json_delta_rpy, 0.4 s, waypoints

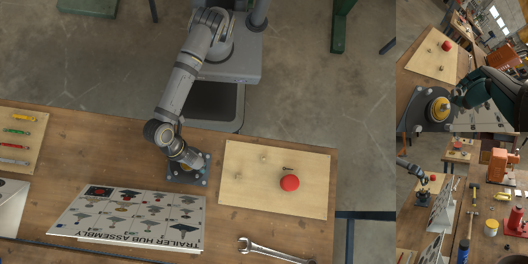R 545 -37 162, 0 0 -100, 52 85 0, 18, tips 13 22 104, 18 52 106, 4 52 105. Base. Camera 685 -26 1172, -23 -1 -97, -8 100 1

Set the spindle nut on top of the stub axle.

{"arm": {"position": {"x": -7.7, "y": -23.4, "z": -3.3}, "rotation": {"roll": -0.2, "pitch": 0.4, "yaw": 0.7}, "grip": 0.04, "thumb": {"thumb_x": 3.0, "thumb_y": 16.0, "thumb_z": -5.0}, "index": {"index_x": -1.0, "index_y": -13.0, "index_z": -5.0}, "middle": {"middle_x": 0.0, "middle_y": -3.0, "middle_z": -1.0}}, "base": {"forward": 0.0, "left": 0.1, "turn_left": 0.0}}
